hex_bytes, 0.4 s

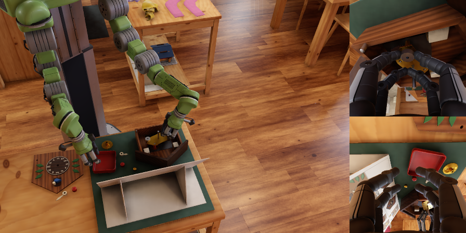R -308 1133 844, 24 97 6, -29 1 96, 28, tips 19 -22 147, 18 22 147, -18 22 147, -18 -22 147. L -7 1206 1050, -39 92 1, -2 0 -100, 18, tips 18 16 146, 18 -18 146, -18 -5 145, -18 5 145. Base. Camera 1277, 2 72 69, 100 -3 0

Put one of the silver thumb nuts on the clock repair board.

800800800800800800C6C8008008008008008008008008008008008008028297E86B77FF4DDF8180086083180077484C80077586180088B861800800800
